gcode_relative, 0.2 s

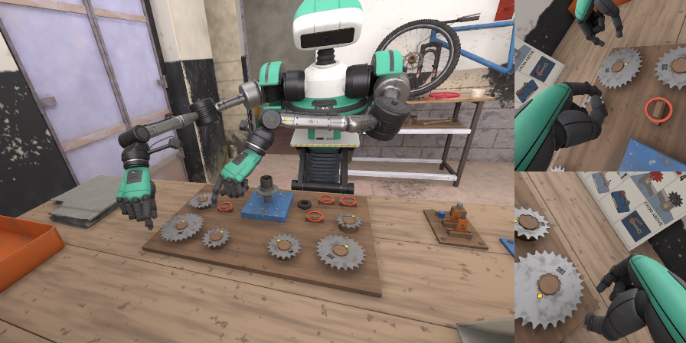R 669 -399 75, 4 1 -100, 87 49 4, 20, tips 15 22 124, 15 71 126, 6 44 75, -10 41 66, -21 39 60. L 566 -196 91, 1 -2 -100, -76 65 -3, 0, tips 33 -78 94, 29 -110 121, 6 -40 64, -10 -38 59, -22 -37 54. Base. Camera 1054 43 421, -85 -31 -43, -29 95 -10

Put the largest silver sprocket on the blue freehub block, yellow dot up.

T1 G91 G1 X-0.5 Y0.8 Z-3.6 A0.0 B0.0 C0.0 S20.6
T2 G91 G1 X-2.0 Y-19.0 Z-17.5 A-0.4 B0.0 C-2.6 S0.0
